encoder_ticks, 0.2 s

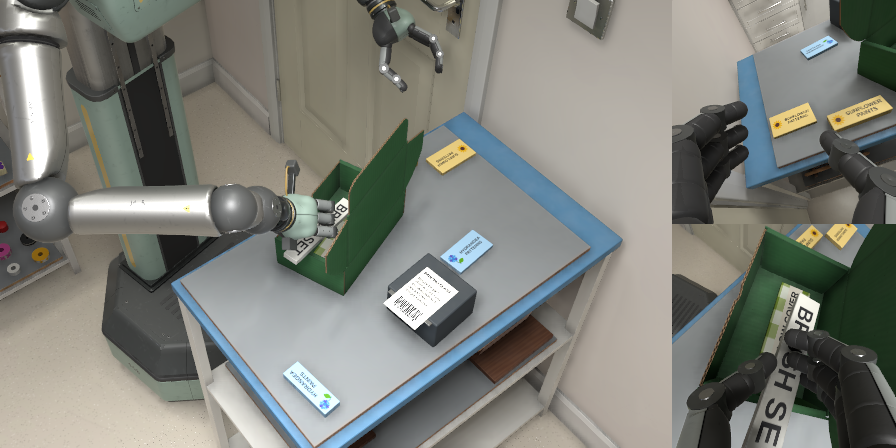R joints 43 37 -52 96 -72 -4 95, 486 -50 919, -5 64 -77, 83 45 32, 8, tips 0 -16 144, 23 10 145, 0 10 146, -23 20 148. L joints -41 16 37 128 -48 -13 99, 402 365 948, 83 -23 -50, -45 -82 -37, 66, tips 0 43 145, 23 -41 147, 0 -41 147, -23 -41 147. Torso joints 826. Base. Camera 1158 -767 2137, -41 47 -78, 76 65 0
2533,2474,1453,3138,1233,2005,3126,8,0,-16,144,23,10,145,0,10,146,-23,20,148,1585,2227,2475,3508,1500,1895,3172,66,0,43,145,23,-41,147,0,-41,147,-23,-41,147,826,0,0,2048

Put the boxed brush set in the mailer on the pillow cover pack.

2552,2406,1425,3116,1229,1974,3130,0,0,-8,142,23,10,145,0,10,146,-23,6,143,1585,2227,2474,3508,1500,1895,3172,66,0,42,145,23,-41,147,0,-41,147,-23,-41,147,826,0,0,2048
